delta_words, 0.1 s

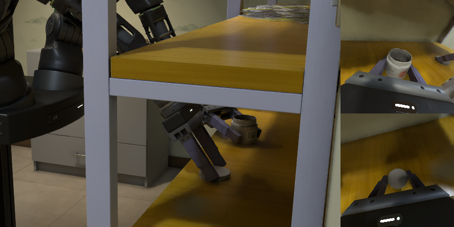R 101 386 1016, 56 81 -18, -30 0 -95, 64. L 200 383 1251, 61 34 -71, -76 0 -65, 65. Camera 404, 0 26 97, 100 -2 0

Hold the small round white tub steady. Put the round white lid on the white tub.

R away 1 close 6 L right 0 tipaway 0 close 11
